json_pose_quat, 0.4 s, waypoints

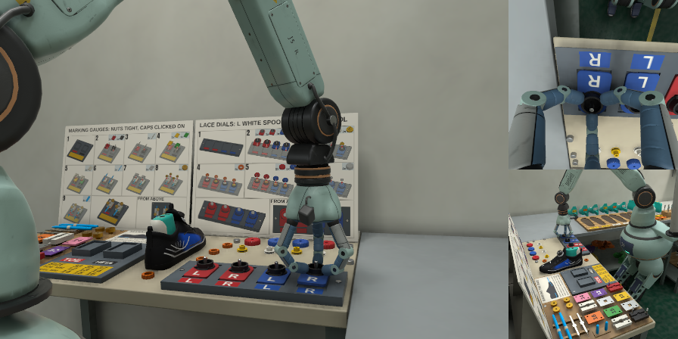R 384 -229 24, -1 -1 -100, 45 89 -1, 27, tips 0 -23 133, 18 9 131, -20 9 131. Base. Camera -264 -337 265, 95 31 -10, 30 -95 -4
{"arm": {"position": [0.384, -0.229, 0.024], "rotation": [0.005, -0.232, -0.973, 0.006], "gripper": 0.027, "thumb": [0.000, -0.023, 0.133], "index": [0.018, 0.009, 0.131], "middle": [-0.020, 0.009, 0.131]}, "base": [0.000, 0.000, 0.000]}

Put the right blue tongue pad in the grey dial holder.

{"arm": {"position": [0.384, -0.229, 0.019], "rotation": [0.007, -0.225, -0.974, 0.009], "gripper": 0.012, "thumb": [0.000, -0.020, 0.131], "index": [0.015, 0.008, 0.130], "middle": [-0.016, 0.007, 0.129]}}
